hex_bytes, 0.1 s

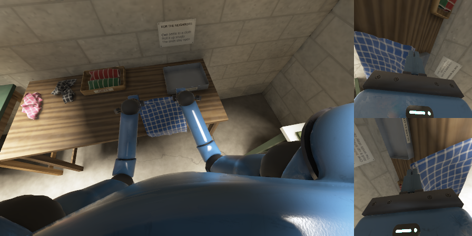R 11 678 524, -13 75 65, 14 66 -73, 3. L -232 678 476, -13 75 65, -14 -66 74, 3. Base. Camera 928, 0 88 48, 100 0 0

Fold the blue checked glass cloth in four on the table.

8017C58B18288067FAF678028358AC7D97FA7FAF70800800800
